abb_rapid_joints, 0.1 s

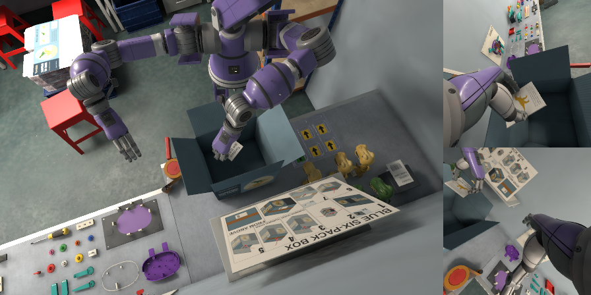R joints 130 75 -87 90 107 -76 -19, 468 -373 1315, 17 0 -99, 81 57 14, 96, tips 15 -36 106, 21 130 107, 4 130 109, -13 131 104. L joints 143 15 -120 89 122 -53 20, 466 -38 1225, -15 14 -98, -72 66 21, 52, tips 15 -14 125, 21 -79 125, 4 -82 126, -13 -76 122. Torso joints 521. Base. Camera 791 9 2097, -34 -7 -94, 1 100 -8
T_ROB_R: MoveAbsJ [129.8,75.5,-86.7,89.7,106.8,-75.7,-19.0], vmax, fine, tool0;
T_ROB_R: g_MoveTo 96.0;
T_ROB_R: Set_thumb [14.7,-36.3,106.2];
T_ROB_R: Set_index [20.9,129.6,107.0];
T_ROB_R: Set_middle [3.6,130.0,108.6];
T_ROB_R: Set_ring [-12.8,131.1,104.4];
T_ROB_L: MoveAbsJ [142.6,14.8,-120.0,89.3,121.9,-53.1,20.3], vmax, fine, tool0;
T_ROB_L: g_MoveTo 52.1;
T_ROB_L: Set_thumb [15.1,-13.5,124.5];
T_ROB_L: Set_index [21.0,-79.5,125.4];
T_ROB_L: Set_middle [4.2,-81.9,125.7];
T_ROB_L: Set_ring [-12.6,-76.5,121.6];
Set_torso [520.5];
Set_base [0.0,0.0,0.0];

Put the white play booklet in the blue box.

T_ROB_R: MoveAbsJ [129.8,75.5,-86.6,89.8,106.8,-75.8,-19.0], vmax, fine, tool0;
T_ROB_R: Set_thumb [14.6,-35.9,106.7];
T_ROB_R: Set_index [20.9,130.1,106.9];
T_ROB_R: Set_middle [3.4,129.5,108.4];
T_ROB_R: Set_ring [-13.0,130.7,103.8];
T_ROB_L: MoveAbsJ [142.9,14.7,-120.2,89.3,122.2,-52.9,20.2], vmax, fine, tool0;
T_ROB_L: g_MoveTo 37.4;
T_ROB_L: Set_thumb [16.0,-23.7,123.6];
T_ROB_L: Set_index [21.0,-74.8,125.0];
T_ROB_L: Set_middle [4.2,-77.2,125.1];
T_ROB_L: Set_ring [-12.6,-76.9,121.5];
Set_base [-0.1,0.1,0.0];
